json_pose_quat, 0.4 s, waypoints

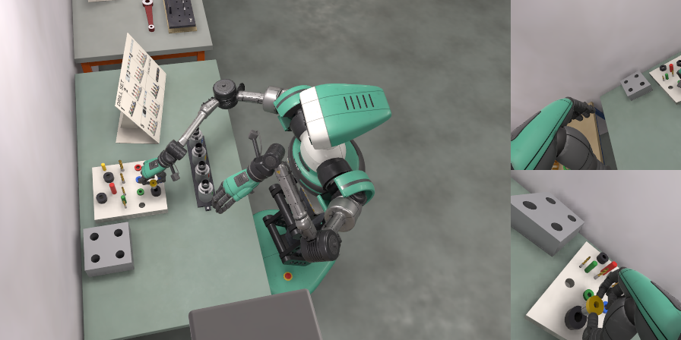R 623 -220 117, 1 -1 -100, 99 -17 1, 14, tips 18 27 107, 17 66 108, 6 45 62, -10 42 56, -22 42 51. L 438 153 539, 0 0 -100, -100 0 0, 96, tips 15 12 123, 21 -106 124, 4 -106 125, -13 -107 122, -28 -104 102. Base. Camera 734 785 1834, -26 -46 -85, -92 38 8
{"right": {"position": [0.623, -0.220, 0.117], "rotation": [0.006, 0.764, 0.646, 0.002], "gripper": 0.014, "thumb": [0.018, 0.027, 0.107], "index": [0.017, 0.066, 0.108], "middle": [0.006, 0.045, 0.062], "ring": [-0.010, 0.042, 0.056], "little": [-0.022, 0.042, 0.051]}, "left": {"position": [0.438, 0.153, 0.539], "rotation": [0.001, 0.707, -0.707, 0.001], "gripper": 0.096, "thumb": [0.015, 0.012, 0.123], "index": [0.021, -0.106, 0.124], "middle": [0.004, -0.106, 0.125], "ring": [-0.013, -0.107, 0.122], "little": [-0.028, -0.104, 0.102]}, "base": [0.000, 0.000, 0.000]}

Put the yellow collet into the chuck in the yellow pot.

{"right": {"position": [0.479, -0.287, 0.158], "rotation": [0.000, 0.886, 0.463, 0.000], "gripper": 0.000, "thumb": [0.017, 0.032, 0.104], "index": [0.019, 0.058, 0.105], "ring": [-0.011, 0.041, 0.057], "little": [-0.022, 0.042, 0.050]}, "left": {"position": [0.437, 0.153, 0.539], "rotation": [0.000, 0.707, -0.707, 0.001]}}
